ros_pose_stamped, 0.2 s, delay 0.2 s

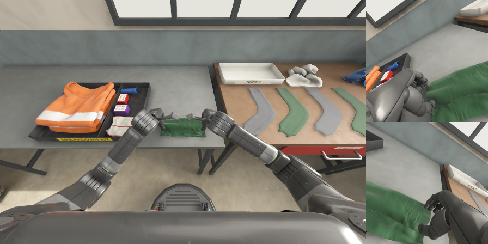R 447 -103 38, 10 14 -99, 98 -17 8, 42, tips 15 18 124, 21 75 125, 4 76 125, -13 76 122, -28 78 109. L 453 105 36, 10 -14 -98, -98 -17 -8, 36, tips 15 -22 124, 21 -72 125, 4 -72 125, -13 -73 122, -28 -75 110. Base. Head 0 52. Camera 90 0 562, 58 0 -82, 0 -100 0
right_pose: {position: {x: 0.4468, y: -0.1033, z: 0.0378}, orientation: {x: -0.761, y: -0.643, z: -0.082, w: 0.020}}
right_gripper: {position: 0.0421}
right_thumb: {thumb_x: 0.0150, thumb_y: 0.0182, thumb_z: 0.1244}
right_index: {index_x: 0.0212, index_y: 0.0749, index_z: 0.1254}
right_middle: {middle_x: 0.0042, middle_y: 0.0757, middle_z: 0.1254}
right_ring: {ring_x: -0.0126, ring_y: 0.0761, ring_z: 0.1216}
right_little: {little_x: -0.0277, little_y: 0.0781, little_z: 0.1090}
left_pose: {position: {x: 0.4529, y: 0.1049, z: 0.0364}, orientation: {x: 0.761, y: -0.643, z: 0.086, w: 0.022}}
left_gripper: {position: 0.0356}
left_thumb: {thumb_x: 0.0149, thumb_y: -0.0216, thumb_z: 0.1242}
left_index: {index_x: 0.0211, index_y: -0.0721, index_z: 0.1250}
left_middle: {middle_x: 0.0038, middle_y: -0.0724, middle_z: 0.1255}
left_ring: {ring_x: -0.0127, ring_y: -0.0729, ring_z: 0.1215}
left_little: {little_x: -0.0280, little_y: -0.0749, little_z: 0.1095}
base: {forward: 0.0000, left: 0.0000, turn_left: 0.000}
head: {pan: 0.002, tilt: 0.908}

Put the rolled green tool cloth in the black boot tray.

right_pose: {position: {x: 0.4464, y: -0.1034, z: 0.0269}, orientation: {x: -0.762, y: -0.642, z: -0.084, w: 0.019}}
right_gripper: {position: 0.0422}
right_thumb: {thumb_x: 0.0152, thumb_y: 0.0179, thumb_z: 0.1245}
right_index: {index_x: 0.0212, index_y: 0.0747, index_z: 0.1254}
right_middle: {middle_x: 0.0041, middle_y: 0.0761, middle_z: 0.1255}
right_ring: {ring_x: -0.0127, ring_y: 0.0759, ring_z: 0.1216}
right_little: {little_x: -0.0276, little_y: 0.0780, little_z: 0.1090}
left_pose: {position: {x: 0.4529, y: 0.1048, z: 0.0256}, orientation: {x: 0.762, y: -0.641, z: 0.090, w: 0.016}}
left_gripper: {position: 0.0359}
left_thumb: {thumb_x: 0.0148, thumb_y: -0.0213, thumb_z: 0.1243}
left_index: {index_x: 0.0210, index_y: -0.0722, index_z: 0.1249}
left_middle: {middle_x: 0.0038, middle_y: -0.0722, middle_z: 0.1260}
left_ring: {ring_x: -0.0127, ring_y: -0.0727, ring_z: 0.1215}
left_little: {little_x: -0.0280, little_y: -0.0747, little_z: 0.1095}
